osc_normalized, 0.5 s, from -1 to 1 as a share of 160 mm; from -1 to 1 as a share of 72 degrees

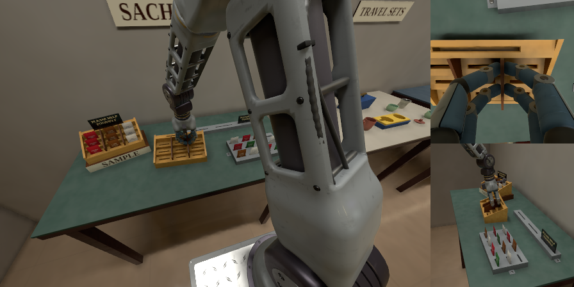R 827 156 90, 21 -1 -98, -7 -100 0, 0, tips 18 -7 145, 18 8 146, -18 7 146, -18 -8 146. Camera 306 168 527, 71 -20 -68, -27 -96 0

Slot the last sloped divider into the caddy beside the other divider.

[0.002, 0.000, -0.068, 0.000, 0.000, 0.000, 1.00, 0.000, 0.000, 0.000, 0.000, 0.000, 0.000, 0.000, 0.000, 0.000, 0.000, 0.000, 0.000]
